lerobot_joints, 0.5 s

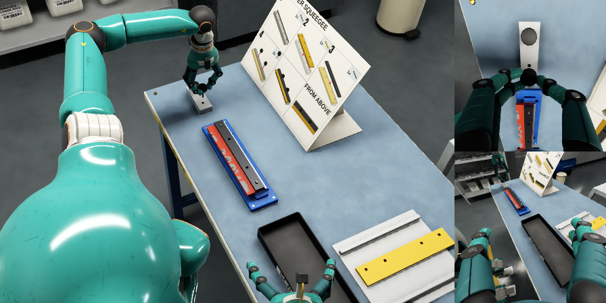R joints 30 31 -3 143 76 -82 80, 335 -46 242, 24 86 -45, 96 -26 2, 126, tips 0 -75 146, 12 74 147, -12 74 147. L joints -13 87 17 87 -91 84 3, 301 635 90, -1 0 -100, 98 18 -1, 17, tips 0 17 144, 12 -19 146, -12 -15 146. Torso joints 472. Base. Camera 114 -440 1120, 15 62 -77, 97 -23 1
{"right_j1.pos": 29.5, "right_j2.pos": 31.5, "right_j3.pos": -3.1, "right_j4.pos": 143.0, "right_j5.pos": 76.3, "right_j6.pos": -81.9, "right_j7.pos": 79.8, "right_grip.pos": 100, "right_thumb_x.pos": 0.0, "right_thumb_y.pos": -74.9, "right_thumb_z.pos": 145.6, "right_index_x.pos": 11.5, "right_index_y.pos": 73.6, "right_index_z.pos": 146.7, "right_middle_x.pos": -11.5, "right_middle_y.pos": 73.6, "right_middle_z.pos": 146.7, "left_j1.pos": -13.0, "left_j2.pos": 87.1, "left_j3.pos": 17.1, "left_j4.pos": 87.1, "left_j5.pos": -91.3, "left_j6.pos": 84.1, "left_j7.pos": 2.6, "left_grip.pos": 13, "left_thumb_x.pos": 0.0, "left_thumb_y.pos": 16.8, "left_thumb_z.pos": 144.4, "left_index_x.pos": 11.5, "left_index_y.pos": -19.4, "left_index_z.pos": 145.9, "left_middle_x.pos": -11.5, "left_middle_y.pos": -14.6, "left_middle_z.pos": 146.3, "t1.pos": 472.3, "forward.pos": 0.0, "left.pos": 0.0, "turn_left.pos": 0.0}

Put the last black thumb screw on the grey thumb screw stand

{"right_j1.pos": 29.5, "right_j2.pos": 31.5, "right_j3.pos": -3.1, "right_j4.pos": 143.0, "right_j5.pos": 76.3, "right_j6.pos": -81.9, "right_j7.pos": 79.8, "right_grip.pos": 100, "right_thumb_x.pos": 0.0, "right_thumb_y.pos": -74.9, "right_thumb_z.pos": 145.6, "right_index_x.pos": 11.5, "right_index_y.pos": 73.6, "right_index_z.pos": 146.8, "right_middle_x.pos": -11.5, "right_middle_y.pos": 73.6, "right_middle_z.pos": 146.8, "left_j1.pos": -12.7, "left_j2.pos": 86.6, "left_j3.pos": 15.7, "left_j4.pos": 87.4, "left_j5.pos": -92.3, "left_j6.pos": 82.8, "left_j7.pos": 0.7, "left_grip.pos": 2, "left_thumb_x.pos": 0.0, "left_thumb_y.pos": 0.0, "left_thumb_z.pos": 136.7, "left_index_x.pos": 11.5, "left_index_y.pos": -4.3, "left_index_z.pos": 140.8, "left_middle_x.pos": -11.5, "left_middle_y.pos": -4.4, "left_middle_z.pos": 142.8, "t1.pos": 472.4, "forward.pos": 0.0, "left.pos": 0.0, "turn_left.pos": 0.0}
